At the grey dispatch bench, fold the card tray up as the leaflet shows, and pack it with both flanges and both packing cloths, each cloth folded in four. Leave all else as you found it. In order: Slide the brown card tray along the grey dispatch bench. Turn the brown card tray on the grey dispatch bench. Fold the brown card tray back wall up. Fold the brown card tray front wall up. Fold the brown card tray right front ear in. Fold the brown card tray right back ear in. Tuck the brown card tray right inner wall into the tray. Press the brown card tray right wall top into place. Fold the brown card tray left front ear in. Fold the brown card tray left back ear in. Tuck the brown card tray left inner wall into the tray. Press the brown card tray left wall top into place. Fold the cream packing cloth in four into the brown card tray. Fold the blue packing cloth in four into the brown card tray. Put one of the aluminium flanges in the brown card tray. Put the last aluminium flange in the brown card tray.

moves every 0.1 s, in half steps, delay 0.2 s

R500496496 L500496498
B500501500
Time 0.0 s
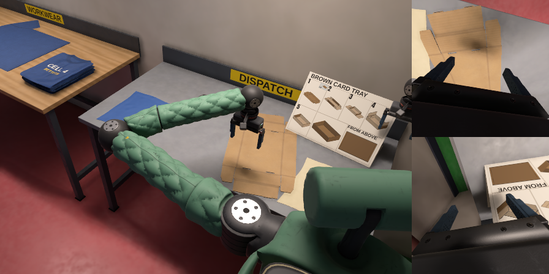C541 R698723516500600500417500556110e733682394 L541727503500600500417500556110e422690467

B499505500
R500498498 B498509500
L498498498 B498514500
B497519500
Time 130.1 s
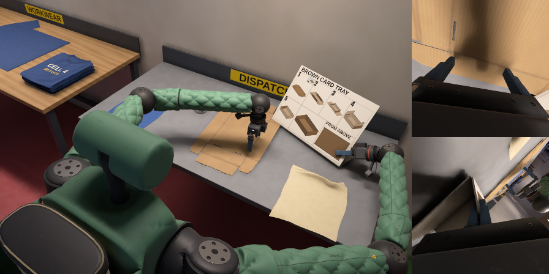C541 R645753516430547553429451450003e627724372 L558758538500600500543500590110e431706544

R499498503507500503500 L502496503501498497500
hold
R497492499504500502500
L499496498500500500500
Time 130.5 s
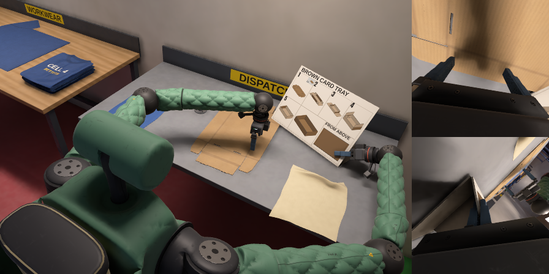C541 R645755518429545554430451449003e626726374 L560758539500600500541500591110e433706543

hold
R497494499
L497498499
R496494501
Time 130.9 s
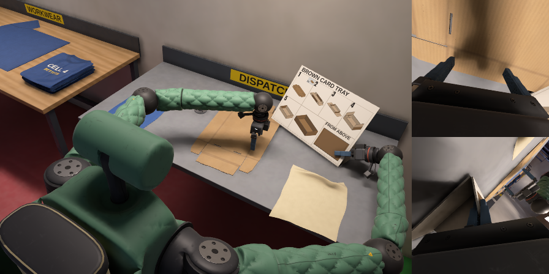C541 R645755518429545553430450449003e626726375 L560758539500600500541500591110e433706543

R496492501
hold
hold
hold
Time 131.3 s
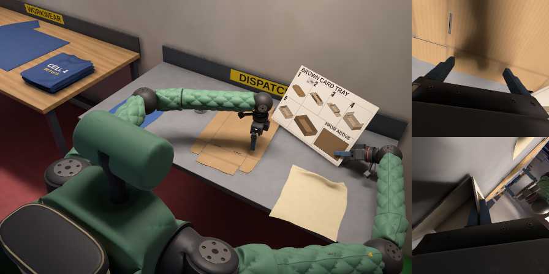C541 R645755518429545553430450449003e626726375 L560758539500600500541500591110e433706543

hold
hold
hold
hold
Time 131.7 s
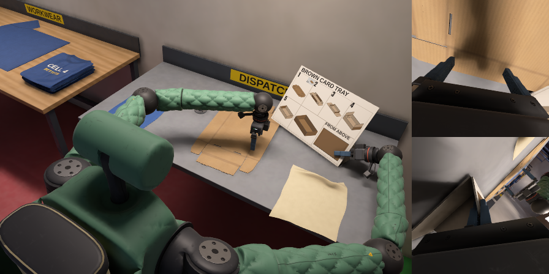C541 R645755518429545553430450449003e626726375 L560758539500600500541500591110e433706543

R497494499
R497496499
R497498499
R497498499
